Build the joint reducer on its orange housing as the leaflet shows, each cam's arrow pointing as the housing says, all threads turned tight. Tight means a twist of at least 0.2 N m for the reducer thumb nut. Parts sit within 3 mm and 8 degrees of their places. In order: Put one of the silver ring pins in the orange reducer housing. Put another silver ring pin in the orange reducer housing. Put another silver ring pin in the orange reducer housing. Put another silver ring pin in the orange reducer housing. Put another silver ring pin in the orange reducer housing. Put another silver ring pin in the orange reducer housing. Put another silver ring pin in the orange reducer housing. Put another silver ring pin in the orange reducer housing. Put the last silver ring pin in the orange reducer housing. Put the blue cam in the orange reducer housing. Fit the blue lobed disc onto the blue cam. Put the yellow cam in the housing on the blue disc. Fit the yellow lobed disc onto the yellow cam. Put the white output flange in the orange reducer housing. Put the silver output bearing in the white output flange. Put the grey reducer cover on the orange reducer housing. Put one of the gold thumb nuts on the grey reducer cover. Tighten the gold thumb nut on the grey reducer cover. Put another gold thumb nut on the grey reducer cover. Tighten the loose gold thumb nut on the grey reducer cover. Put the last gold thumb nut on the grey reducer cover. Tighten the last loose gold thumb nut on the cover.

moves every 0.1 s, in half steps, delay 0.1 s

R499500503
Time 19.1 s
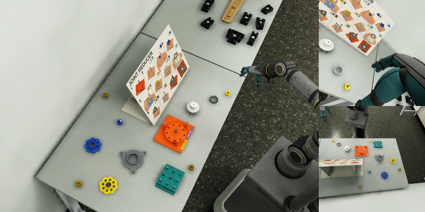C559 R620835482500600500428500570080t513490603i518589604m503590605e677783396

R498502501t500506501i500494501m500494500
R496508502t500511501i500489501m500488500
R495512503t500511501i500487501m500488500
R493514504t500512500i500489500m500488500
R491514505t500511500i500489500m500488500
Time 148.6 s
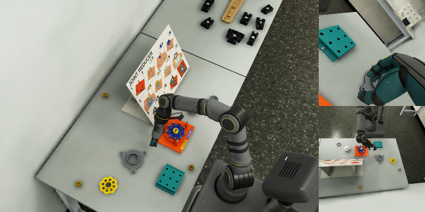C559 R514875422499600500454499411030t513518604i517561605m504560606e584796409

R379498398498546501500
R380500399498546501500
R380500399499546503500
R380500399501546502500
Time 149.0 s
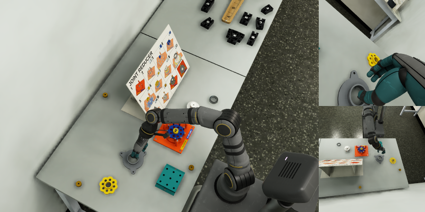C559 R493875404500600499432500427030t513518604i517561605m504560606e577795404

R379500398501546502500
R377500399501546502500
R377502399501544502500
R391516409501540502500
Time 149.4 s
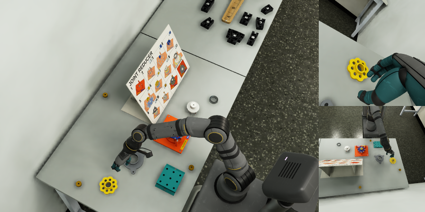C559 R477875391500600500418500443030t513518604i517561605m504560606e567796398

R414540427501532502500
R442556451501522502500
R467560474
R487548491
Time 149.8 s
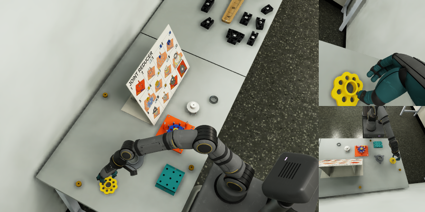C559 R461880377500600500408500461030t513518604i517561605m504560606e556801390

hold
hold
hold
hold
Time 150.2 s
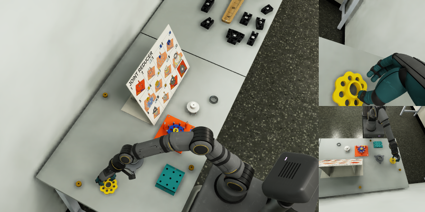C559 R460885377500600500408500462030t513518604i517561605m504560606e553803390

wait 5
R503506501t500494501i500505500m500506500
R503514501t500491501i500508500m500509500
R504520498
R502522499t500496500
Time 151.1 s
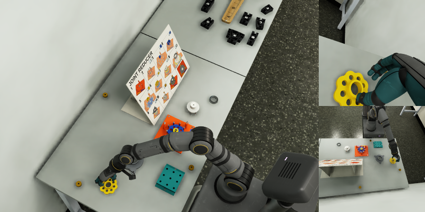C559 R460887377500600501408500462042t513512605i517567605m504567606e553804390

R502522499
R502522499
R503522501
R501522502
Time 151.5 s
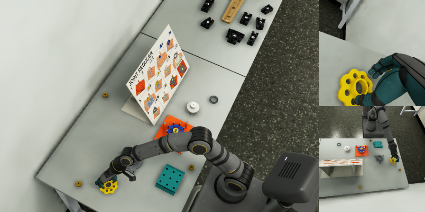C559 R460890376500600500408500462046t513510605i517569605m504569606e552805391

R501520502
R501518502
R500516500
R501514502498502501500
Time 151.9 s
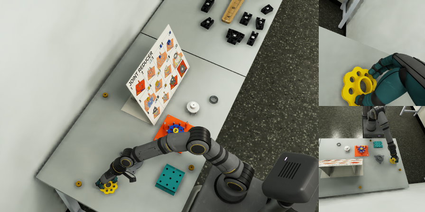C559 R460893376500600500408500462046t513510605i517569605m504569606e551806391

R501510502
R501506502
hold
hold
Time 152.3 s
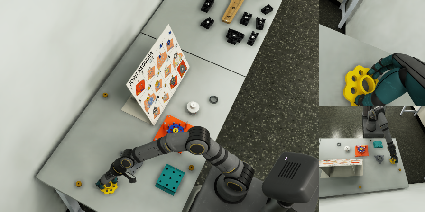C559 R460895376499600500407499462046t513510605i517569605m504569606e550807392

Rt500504500i500497500m500497500
Rt500506500i500495500m500495500
Rm500495500
Rt500505500i500495500m500495500
Rt500505500i500495500m500494500
Rt500505500i500495500m500494500
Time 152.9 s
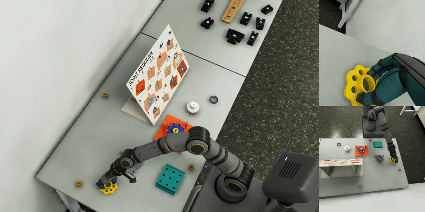C559 R460895376500600500407499463036t513514605i517563605m504563606e550807392

Rt500505500i501500500m500499500
Rt500506500i500501500
Rt500506500
Rt500502499i500498499m500498499
Rt500505499i500495499m500496499
Rt500509498i500492499m500494499
Ri500494499m500495499
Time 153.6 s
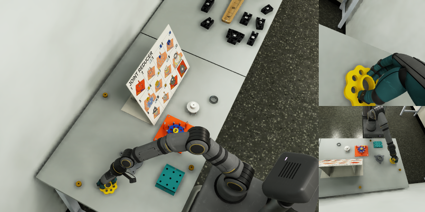C559 R460895376500600500407500463029t513519605i518561605m503561605e550807392

hold
R501498502t501509498
R501486502
R501468502
R500442500500500500500
R502422504
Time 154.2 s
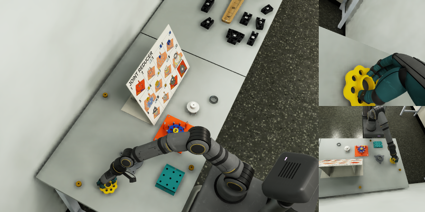C559 R460893376500600500407500462029t513519605i518561605m503560606e551807392

R509402509
R524396521500502500500
R555416546500506500500
R586446573500508500500
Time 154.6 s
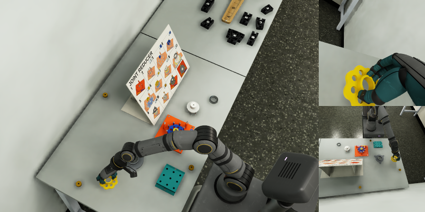C559 R462878378499600500407499463029t513519605i518561605m503560606e556801390

R608474593500510500500
R619490603500512500500
R623498606499512498500
R625502605499512498500
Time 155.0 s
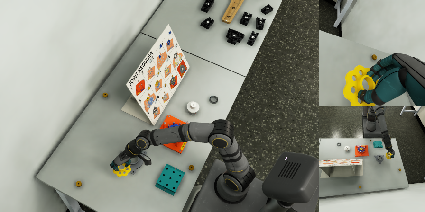C559 R478873392499600500405499468029t513519605i518561605m503560606e570792392

R625502605499512498500
R625502605499512498500
R625502605501512497500
R625502605499512498500
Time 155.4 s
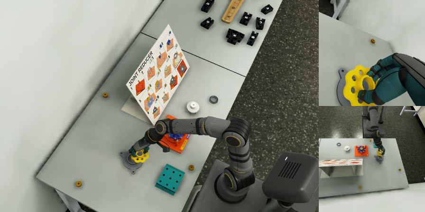C559 R498873408499600500403499475029t513519605i518561605m503560606e583787391

R625502605500512500500
R623500606500512500500
R623500606500512500500
R622500604499512498500
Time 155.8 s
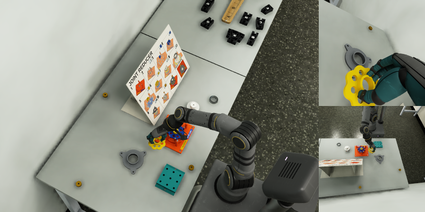C559 R517874424498600500402499481029t513519605i518561605m503560606e590785387

R614510597499512498500
R599518585499510498500
R568530560500508500500
R540536536
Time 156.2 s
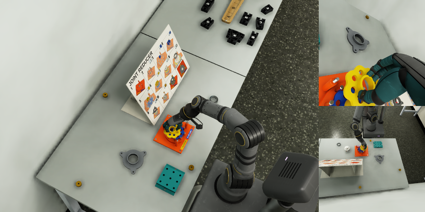C559 R534875439499600500401499487029t513519605i518561605m503560606e593785389

R517528516
R505518506
R501506502501500497500
R500502500
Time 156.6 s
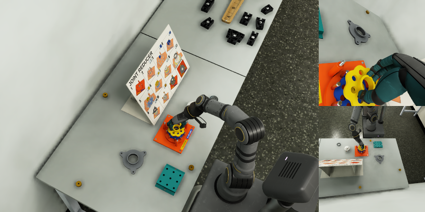C559 R538879442498600500401498489029t513519605i518561605m503560606e594786393

hold
hold
R502506499504498503500
R504512500505496506500
R504516500507496510500
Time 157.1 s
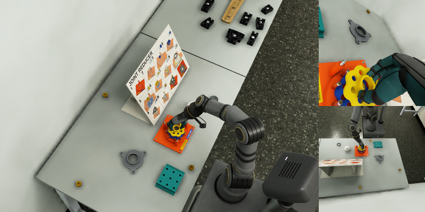C559 R538880442499600500401499488029t513519605i518561605m503560606e594786393

R504514500507498510500
R502510499505500509500
R502508499t499509498
R500506500
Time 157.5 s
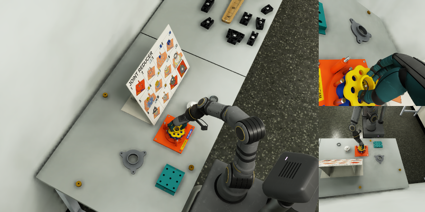C559 R539882442494600504401495487029t513519605i518561605m503560606e595786393

hold
R498504501
R496504502
R495504503499500498500
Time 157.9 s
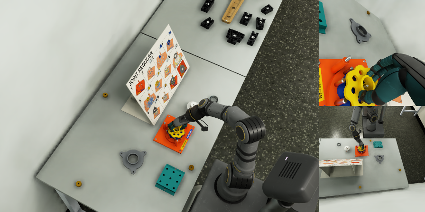C559 R539883442493600504401494487029t512519604i518560605m503560606e595786394

R495504503498500496500
R495504503496500493500
R496504504495500491500
R497506504495500491500
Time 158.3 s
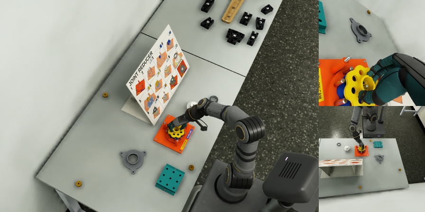C559 R538883442495600504401495487029t512519604i518560605m503560606e595787394

R499504503496500493500
R500504500t501509498
hold
hold
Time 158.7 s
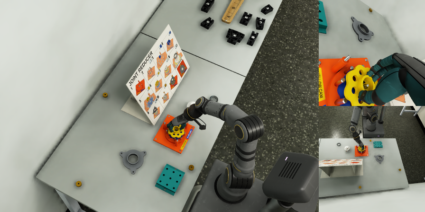C559 R538883442499600501401500487029t512519604i518560605m503561606e594787395

hold
hold
R499512498511504504500
R501522497520506508500
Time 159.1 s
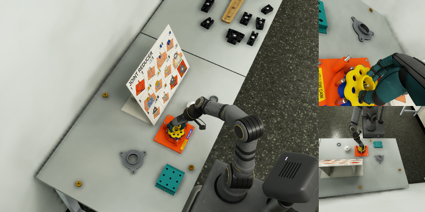C559 R538884442500600501401500487029t512519604i518561605m503561606e594787395

R501522497520506508500
R502512499513504504500
R500504500
hold
